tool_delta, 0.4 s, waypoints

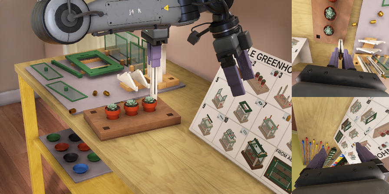R 228 427 1012, 35 92 -15, 39 0 92, 94. L 26 525 1412, 0 100 0, -41 0 91, 17. Base. Camera 688, 0 42 91, 100 0 0

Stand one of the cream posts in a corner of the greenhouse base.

R500499501500501499500 L500500506501500499483 B500500500
